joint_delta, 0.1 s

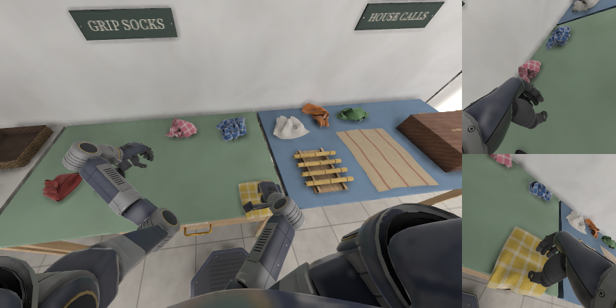R joints 77 -55 -41 125 -2 -52 -51, 351 -167 860, 5 3 -100, 99 -10 4, 47, tips 15 16 125, 21 78 125, 4 78 125, -13 78 122, -28 80 110. L joints -3 34 42 90 16 -97 -61, 538 308 940, 7 -4 -100, -88 47 -8, 21, tips 15 -29 124, 21 -65 125, 4 -65 125, -13 -65 122, -27 -68 109. Torso joints 638. Base. Camera 119 -7 1491, 60 -7 -79, -12 -99 0

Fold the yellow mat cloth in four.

R494497506504505503498501t500500500i500500500m500500500r500500500l500500500 L499497502506503497500501t500500500i500500500m500500501r500500500l500500500 B456498500
